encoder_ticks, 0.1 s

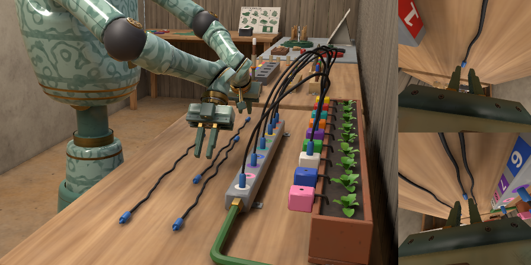R joints 59 23 -92 77 92 -133 21, 440 -258 55, -1 -65 -76, 100 -3 1, 18. L joints 57 12 -88 68 92 -138 21, 449 195 54, 0 65 -76, -100 1 1, 18. Torso joints 470. Base. Camera 746 -1316 439, -28 92 -29, 96 29 0
2720,2313,1005,2924,3091,535,2287,18,2701,2188,1045,2817,3093,483,2289,18,470,0,0,2048

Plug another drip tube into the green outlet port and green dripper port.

2712,2336,1008,2927,3063,561,2254,18,2692,2212,1048,2821,3060,514,2256,18,470,0,0,2048
